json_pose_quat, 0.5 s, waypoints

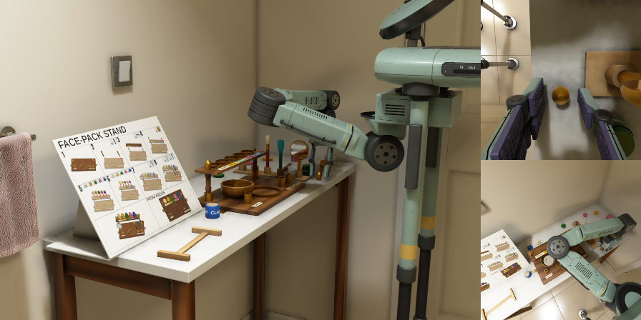R 481 -181 829, 0 20 -98, 100 -2 0, 40. Base. Camera -208 1742 1324, 45 -87 -22, -89 -46 0
{"arm": {"position": [0.481, -0.181, 0.829], "rotation": [0.072, -0.709, -0.697, -0.073], "gripper": 0.040}, "base": [0.000, 0.000, 0.000]}

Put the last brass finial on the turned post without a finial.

{"arm": {"position": [0.482, -0.181, 0.829], "rotation": [0.071, -0.709, -0.698, -0.073], "gripper": 0.012}}
